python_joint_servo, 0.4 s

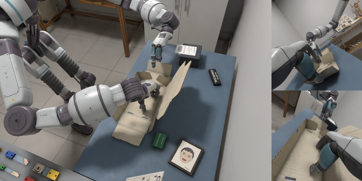R joints 74 44 -52 96 83 -67 -45, 721 -144 23, 8 0 -100, 16 99 1, 77, tips 21 8 153, 29 105 155, 6 105 154. L joints 64 42 -41 97 114 -57 -68, 687 67 87, 8 -55 -83, -2 83 -56, 55, tips 21 -6 154, 21 -109 155, 9 -54 93. Torso joints 433. Base. Camera 973 -712 881, -31 55 -78, 91 40 -8
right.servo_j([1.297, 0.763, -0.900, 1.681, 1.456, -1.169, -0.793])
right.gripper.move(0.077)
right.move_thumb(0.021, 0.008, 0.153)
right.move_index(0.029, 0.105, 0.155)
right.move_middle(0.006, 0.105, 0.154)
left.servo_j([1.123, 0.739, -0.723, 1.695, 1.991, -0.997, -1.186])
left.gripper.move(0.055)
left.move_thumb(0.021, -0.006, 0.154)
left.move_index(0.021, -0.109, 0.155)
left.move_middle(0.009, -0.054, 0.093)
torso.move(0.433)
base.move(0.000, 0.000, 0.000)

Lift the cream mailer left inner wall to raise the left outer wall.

right.servo_j([1.273, 0.756, -0.908, 1.655, 1.447, -1.142, -0.821])
right.gripper.move(0.062)
right.move_thumb(0.024, 0.028, 0.152)
right.move_index(0.030, 0.090, 0.154)
left.servo_j([1.133, 0.766, -0.711, 1.677, 1.995, -1.039, -1.192])
left.gripper.move(0.054)
left.move_thumb(0.021, -0.007, 0.154)
torso.move(0.432)
